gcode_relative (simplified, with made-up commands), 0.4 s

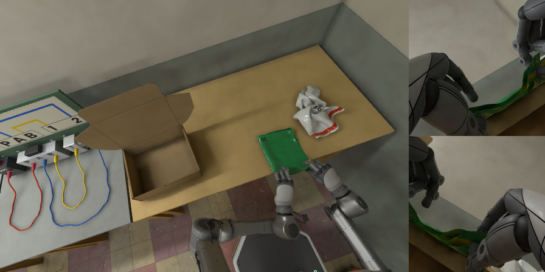R 459 -205 838, 84 27 -47, 45 14 88, 0, tips 18 44 123, 19 58 124, 7 48 68, -11 46 60. L 461 -97 836, 84 -28 -47, -44 15 -88, 13, tips 16 -30 122, 18 -72 124, 6 -47 81, -11 -44 71. Base. Camera 343 195 1693, 43 -2 -90, -30 -94 -12

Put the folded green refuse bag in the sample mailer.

T1 G91 G1 X1.1 Y-0.5 Z3.0
T2 G91 G1 X0.0 Y0.0 Z0.0 A0.0 B0.0 C0.0 S13.2
